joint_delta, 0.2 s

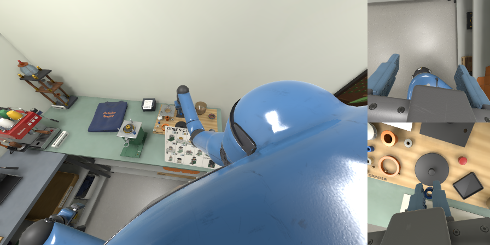R joints 22 27 78 3 -99 -2, 583 -403 997, 11 1 -99, -33 -94 -5, 16. L joints 30 -12 128 0 -96 0, 375 387 1013, 29 18 -94, 50 -86 -1, 94. Torso joints 814. Base. Head -38 55. Camera 87 -44 1729, 45 -35 -82, -62 -79 0

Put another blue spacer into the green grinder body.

R446508525488479577493 B500500500
